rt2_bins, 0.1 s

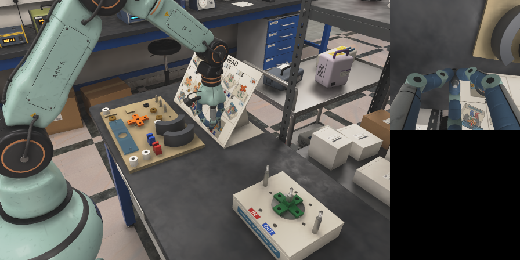R 502 -107 140, 0 1 -100, 63 78 0, 6, tips 0 -11 146, 9 6 146, -10 5 146. Base. Camera -112 -650 691, 58 58 -58, 70 -72 -3

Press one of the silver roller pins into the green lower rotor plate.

0 124 109 131 128 128 130 243 128 128 128 129 127 128 129 129 128 128 128 128
